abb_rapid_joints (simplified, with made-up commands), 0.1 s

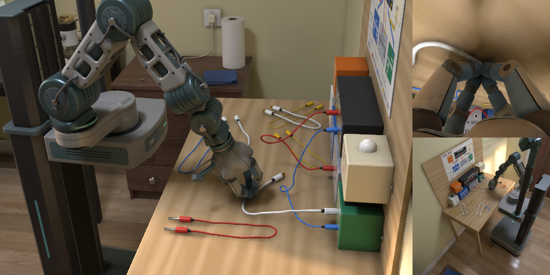R joints 98 -92 34 118 -19 10 -87, 464 -99 802, 32 29 -90, -1 95 30, 1, tips 0 -10 158, 10 0 158, 0 10 159, -10 0 160. Torso joints 560. Base. Camera 676 -1212 1551, -24 85 -47, 97 25 -5
MoveAbsJ [97.5,-91.9,33.8,117.8,-18.7,10.2,-87.1], v10, fine, tool0;
g_MoveTo 1.4;
Set_thumb [0.0,-10.2,158.3];
Set_index [9.9,0.0,158.5];
Set_middle [0.0,10.2,159.3];
Set_ring [-9.7,0.0,159.5];
Set_torso [559.8];
Set_base [0.0,0.0,0.0];

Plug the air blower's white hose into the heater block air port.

MoveAbsJ [98.1,-93.2,32.8,119.9,-18.5,9.4,-86.7], v100, fine, tool0;
g_MoveTo 0.0;
Set_thumb [0.0,0.7,152.5];
Set_index [-4.8,0.0,150.6];
Set_middle [0.0,-6.4,150.3];
Set_ring [7.5,0.0,150.2];
